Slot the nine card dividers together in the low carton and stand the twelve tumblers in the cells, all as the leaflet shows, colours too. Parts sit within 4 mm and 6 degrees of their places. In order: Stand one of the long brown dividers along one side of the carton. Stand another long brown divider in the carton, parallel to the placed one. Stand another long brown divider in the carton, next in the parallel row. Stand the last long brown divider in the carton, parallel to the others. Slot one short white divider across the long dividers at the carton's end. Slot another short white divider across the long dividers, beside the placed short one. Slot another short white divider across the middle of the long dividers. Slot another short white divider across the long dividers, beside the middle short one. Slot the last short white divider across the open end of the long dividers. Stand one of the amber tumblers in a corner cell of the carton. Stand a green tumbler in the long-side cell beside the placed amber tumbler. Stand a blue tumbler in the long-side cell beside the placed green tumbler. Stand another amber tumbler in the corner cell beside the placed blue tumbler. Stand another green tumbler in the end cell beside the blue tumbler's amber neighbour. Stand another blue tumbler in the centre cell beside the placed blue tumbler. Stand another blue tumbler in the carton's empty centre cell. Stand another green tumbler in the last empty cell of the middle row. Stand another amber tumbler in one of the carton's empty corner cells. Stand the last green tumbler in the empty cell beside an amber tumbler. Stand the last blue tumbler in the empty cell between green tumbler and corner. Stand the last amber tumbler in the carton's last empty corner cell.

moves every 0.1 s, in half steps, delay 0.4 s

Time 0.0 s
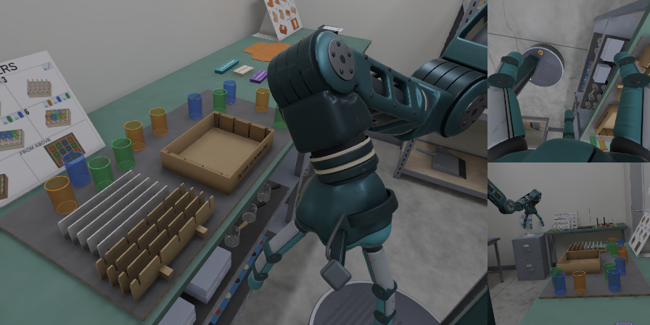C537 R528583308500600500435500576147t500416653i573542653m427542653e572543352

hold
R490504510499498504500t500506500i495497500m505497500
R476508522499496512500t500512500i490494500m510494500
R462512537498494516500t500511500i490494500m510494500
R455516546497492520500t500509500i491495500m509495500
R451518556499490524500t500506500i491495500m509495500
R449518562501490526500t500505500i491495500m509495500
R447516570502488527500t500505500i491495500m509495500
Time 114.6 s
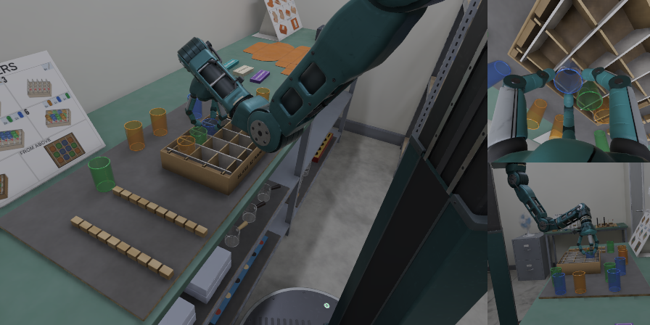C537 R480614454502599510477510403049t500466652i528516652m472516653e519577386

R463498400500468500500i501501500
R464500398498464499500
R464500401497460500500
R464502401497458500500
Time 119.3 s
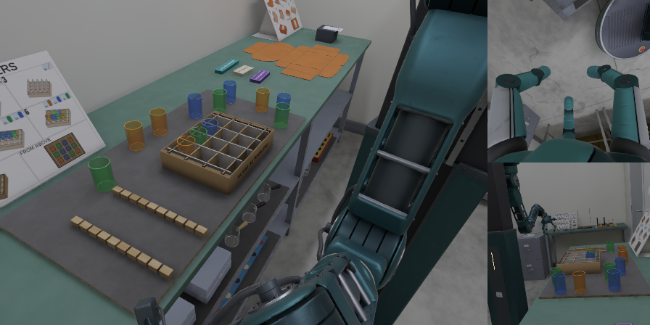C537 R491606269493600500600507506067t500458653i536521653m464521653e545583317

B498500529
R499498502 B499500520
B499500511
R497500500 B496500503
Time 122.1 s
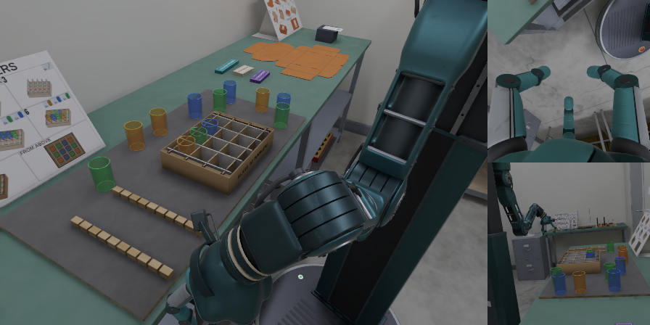C537 R495606304493600500600507496067t500458653i536521653m464521653e554583346

B503500416
R500500500 B503500414
B503500414
B503500414
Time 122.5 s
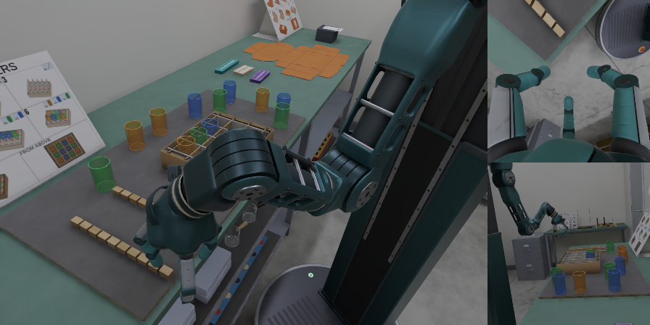C537 R479606327493600502596507473067t500458653i536521653m464521653e546583354

B503500415
B503500416
B503500418
B503500421
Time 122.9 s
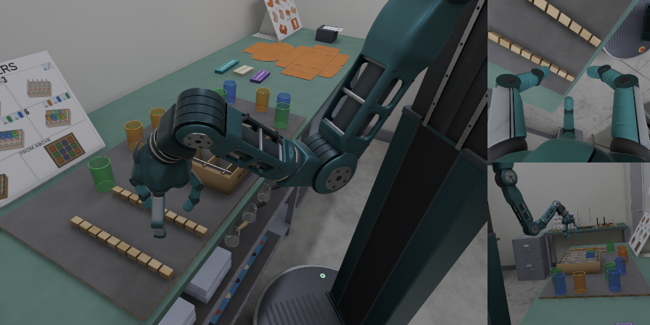C537 R467606356494600504586507449067t500458653i536521653m464521653e539583365

B502500425
B502500428
B502500432
B503500437
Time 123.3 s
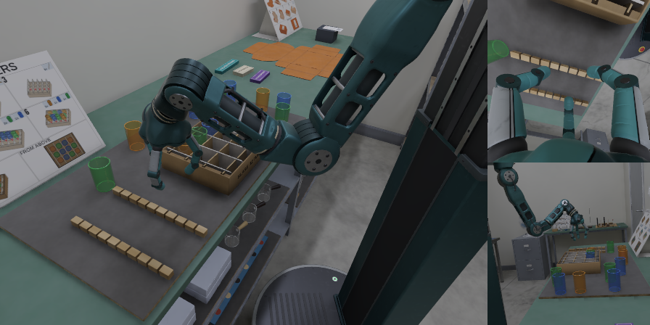C537 R464606387495600505571507430067t500458653i536521653m464521653e536583378

B502500442
B502500447
B502500453
B502500459
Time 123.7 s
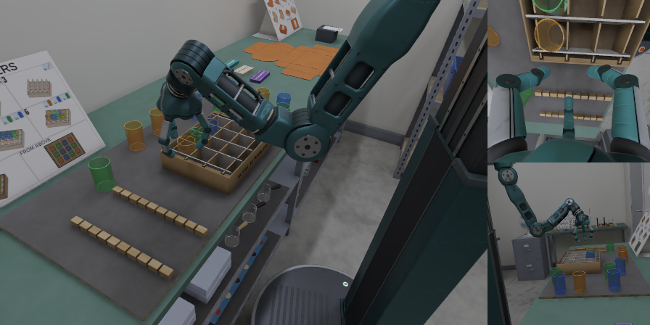C537 R467606413496600506554507416067t500458653i536521653m464521653e536583389

B501500466
R498500499 B501500472
R500500497 B501500479
B500500486
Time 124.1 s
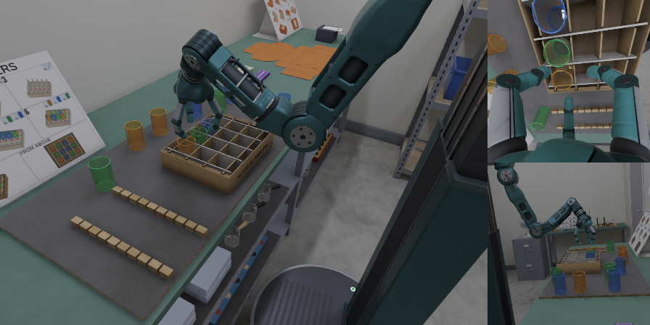C537 R473606432497600506539507408067t500458653i536521653m464521653e537583397

B500500493
hold
R498500499
R498500499
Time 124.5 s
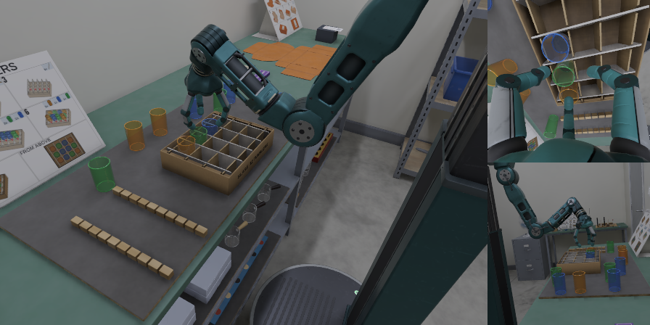C537 R477606442498600507531507405067t500458653i536521653m464521653e538583401

hold
hold
R499500502
R486498509
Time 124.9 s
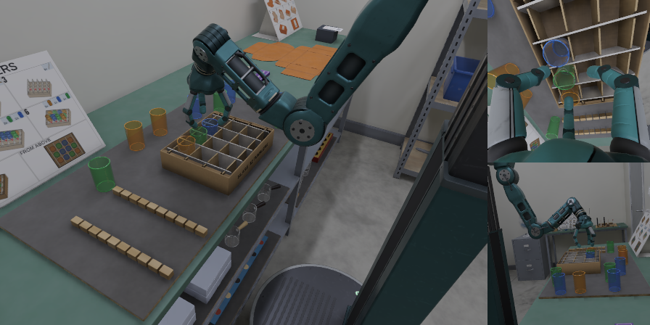C537 R478606443498600507530507405067t500458653i536521653m464521653e538583402

R467496520500498500500
R446496535
R428498546500498500500
R418498553
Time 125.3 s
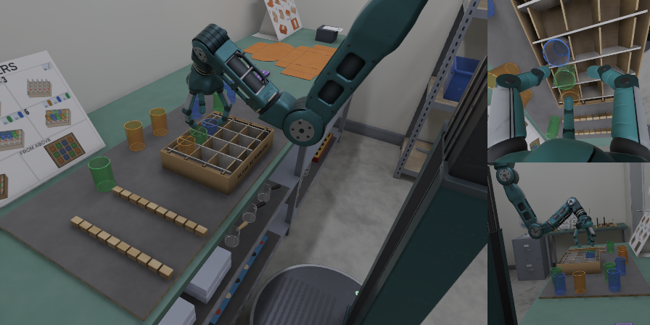C537 R478606443498600507530507405067t500458653i536521653m464521653e538583402

R412498557502498501500
R410500557502498501500
R411504556502498501500
R419512552500498503500
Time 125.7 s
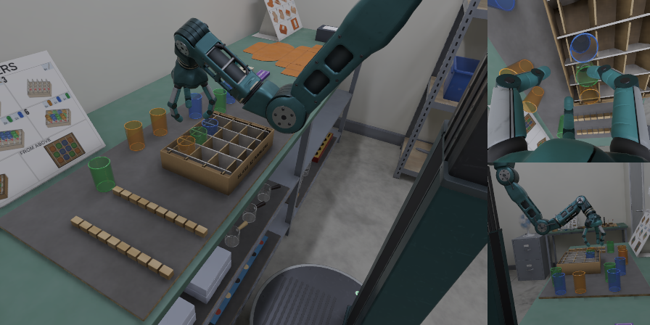C537 R465606451498600506531506405067t500458653i536521653m464521653e528578407

R432518544500496503500
R454522531
R475522516
R491516506
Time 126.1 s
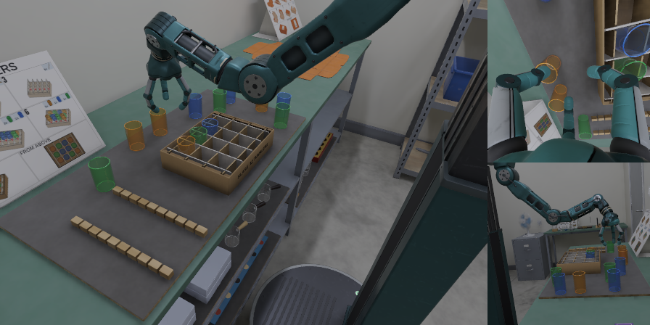C537 R446606463499600506533506406067t500458653i536521653m464521653e513565415

hold
hold
hold
hold
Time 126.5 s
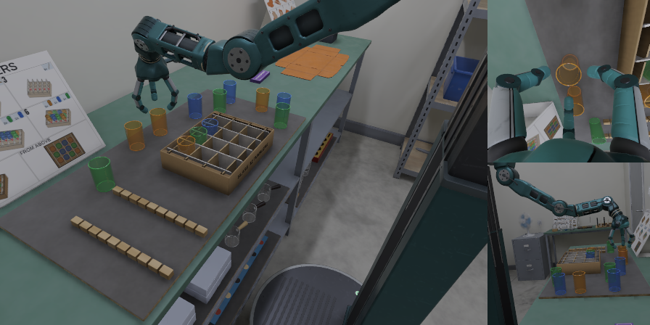C537 R437611469498600506534506406067t500458653i536521653m464521653e504554420

R500518500t500501500i499499500m502499500
R500532500t500505499i494497499m506496499
R500534500t500502500i498499500m502499500
R500526500t500503499i497498499m503498499
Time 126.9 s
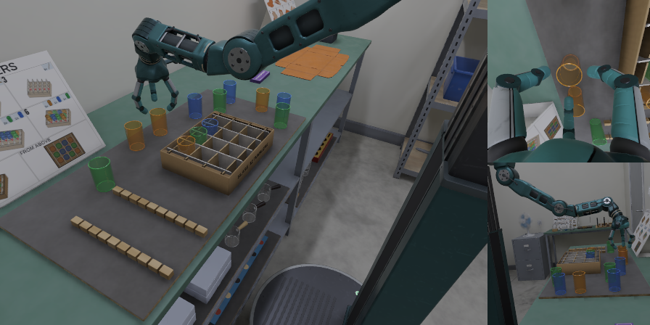C537 R437611469498600507534507406067t500458653i536521653m464521653e504554420

R502518501t500506499i493496498m507496498
R502512501t500504500i496498500m504498500
Rt500503501m503498501
R500502500t500503501i498499501m502499501
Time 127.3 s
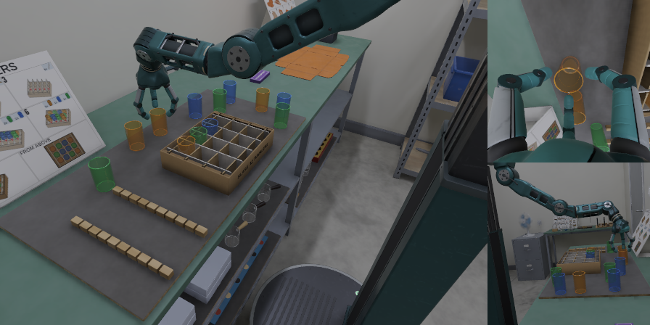C537 R437617469498600507534507406060t500461652i533519652m467519652e504553420

Rt500504501i497498501m503498501
Rt500505500m504498500
R500496500t500500499i501500500m504498500
R501482498t500502499i498499499m502499499
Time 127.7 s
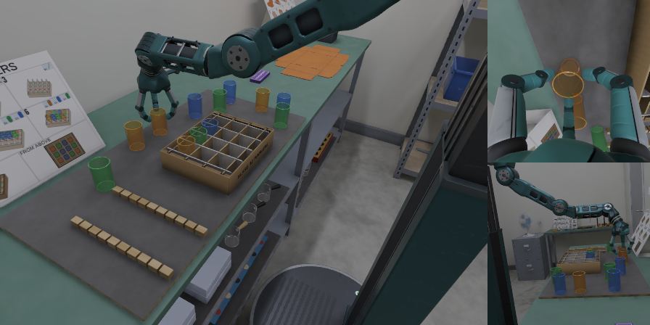C537 R437619469498600507534507406051t500465652i529517652m471516652e504553421

R506462499t500506498i492496497m506496497
R518440499t500511497i487492495m511494495
R536426499500504500500t500513496i485491494m514492494
R558430496500518500500
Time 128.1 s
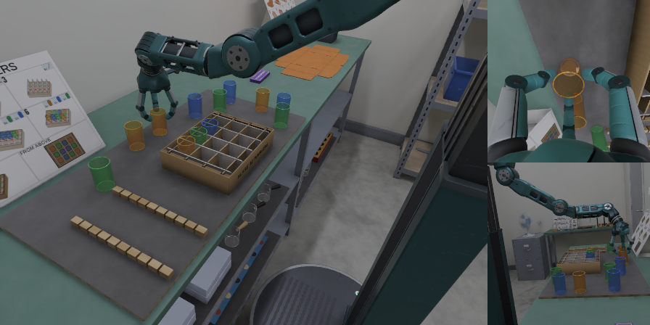C537 R437619469498600507534507406047t500467652i529517653m474515653e504553421

R578440496500534500500
R592458494498544499500
R598472493498548499500
R602484494500548497500
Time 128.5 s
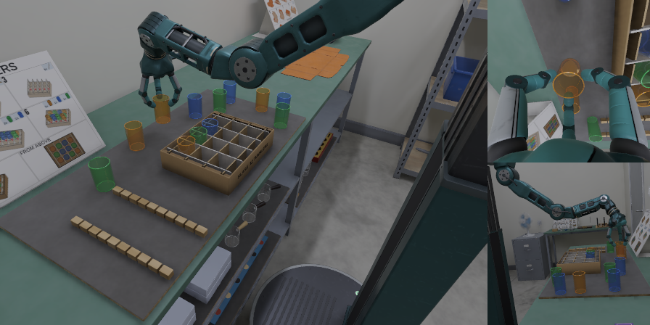C537 R443606469497600507532508405043t500469652i527516652m475514652e508558419

R604492495500542497500
R598498496498534496500
R585500496498524496500
R562500497498514499500
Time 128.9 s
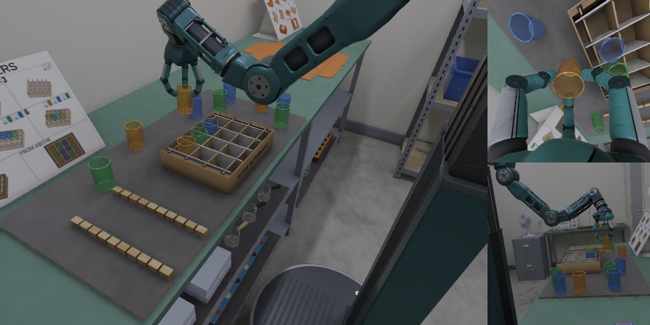C537 R462597467499600508500508400043t500469652i527516652m475514652e516566417

R543500500
R521500498500502497500
hold
R500500500
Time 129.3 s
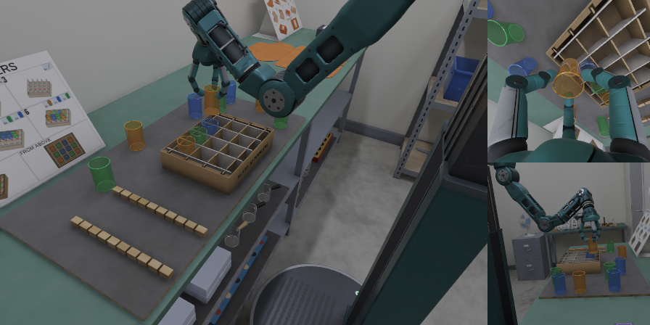C537 R482597466501600507479507403043t500469652i527516652m475514652e525573416

hold
hold
R500516503
R499534504498500499500
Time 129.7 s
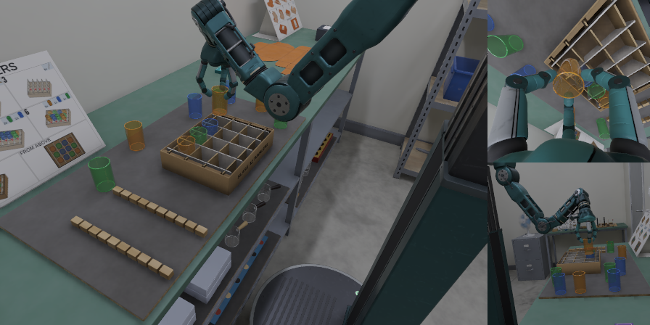C537 R486597466502600507477507403043t500469652i527516652m475514652e528575415

R499544502
R500546500
R501552498
R500554500
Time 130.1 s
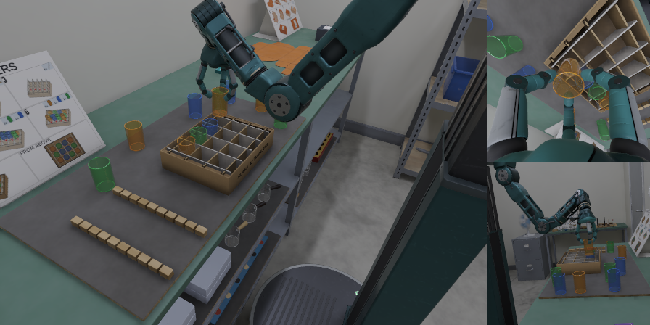C537 R486599466502600506477507403043t500469652i527516652m475514652e528576415

R500550500
R500540500
R500530500
R500522500
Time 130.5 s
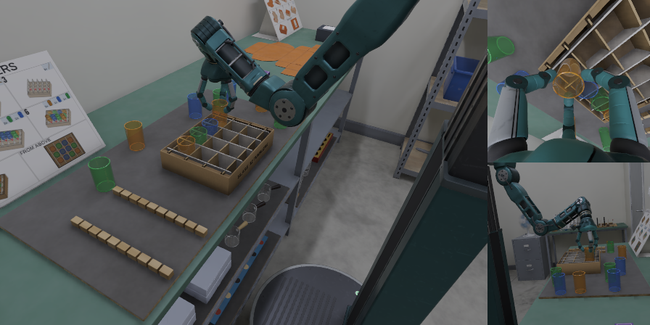C537 R486608467503600506477506403043t500469652i527516652m475514652e531578413

R500512500
hold
hold
hold
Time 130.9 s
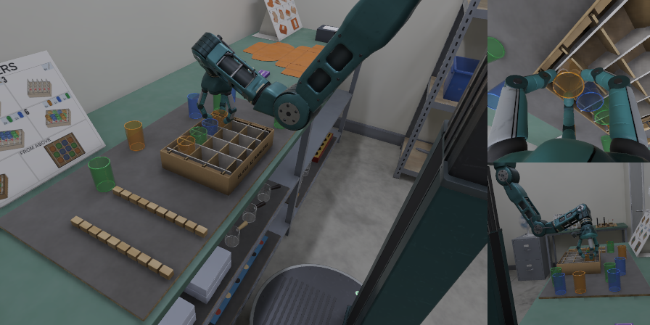C537 R486618467503600506477506403043t500469652i527516652m475514652e534579412

hold
R500500500t500506499i493495498m507496498
Rt500499500i499500500m501500500
R500498500i501500500m499500500
R500494500t500499500i501501500m499501500
R500480500t500498500i502501500m498501500
R499464504t500501500i499500500m501500500
R499458524500496500500t500495500i504502500m495503500
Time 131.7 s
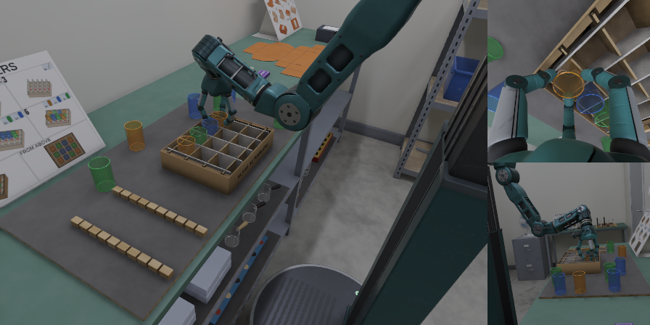C537 R486619467502600506477506403045t500468652i528516652m474515652e534579412

R498462549498490499500t500492500i507504500m491505500
R496476579497484500500
R493490602496480502500t500495500i505503500
R493496612494476501500m497502500
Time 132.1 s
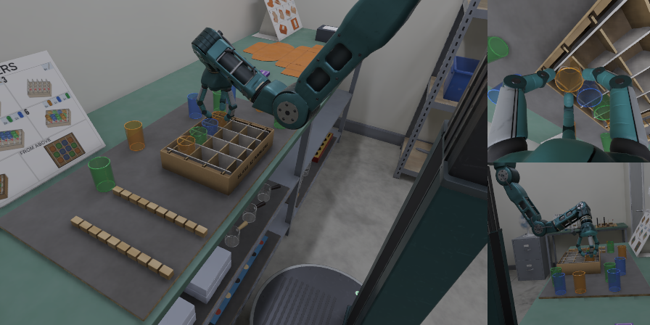C537 R486613467502600506477506403048t500467652i529517652m473515652e533579412

R494498615494474501500
R494502608496478502500
R495504596498482503500
R495510571500486503500
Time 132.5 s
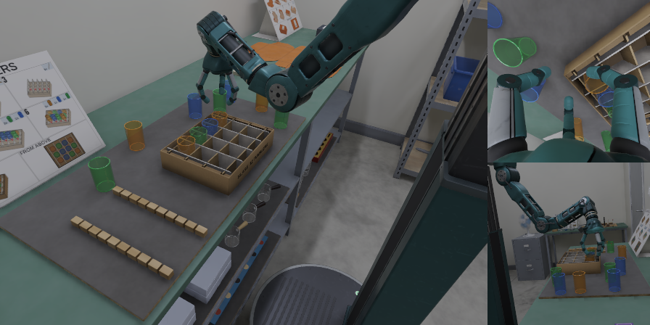C537 R485609485502600503490504401065t500459653i536521652m465520652e529573422

R496514545500490503500
R498510519
R499504504
hold
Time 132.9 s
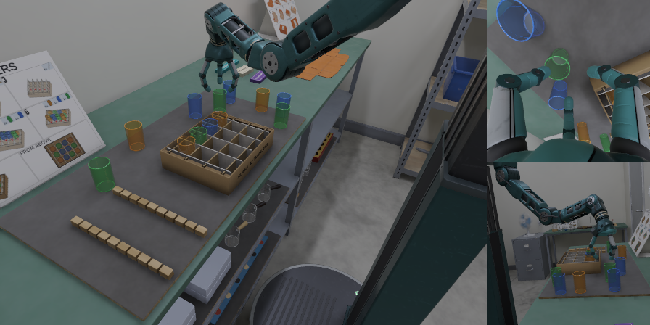C537 R484609505501600500504500400067t500458653i536521652m464521652e526562438

R500500500
hold
hold
hold
